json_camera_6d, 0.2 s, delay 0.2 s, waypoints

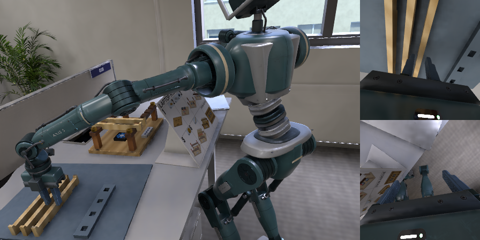R 241 -214 1323, 9 90 43, 82 -31 48, 110. L -410 260 829, 9 89 44, 99 -1 -17, 28. Base. Camera 605, -9 -90 -43
{"right": {"position": [0.241, -0.214, 1.323], "rotation": [-0.563, -0.310, 0.766, 0.822, -0.308, 0.479], "gripper": 0.110}, "left": {"position": [-0.410, 0.260, 0.829], "rotation": [0.145, -0.447, 0.883, 0.985, -0.014, -0.170], "gripper": 0.028}, "base": [0.000, 0.000, 0.000]}

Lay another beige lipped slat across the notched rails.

{"right": {"position": [0.241, -0.215, 1.323], "rotation": [-0.563, -0.310, 0.766, 0.822, -0.308, 0.479], "gripper": 0.110}, "left": {"position": [-0.408, 0.281, 0.838], "rotation": [0.148, -0.439, 0.886, 0.985, -0.013, -0.171], "gripper": 0.007}, "base": [0.001, 0.000, -0.001]}
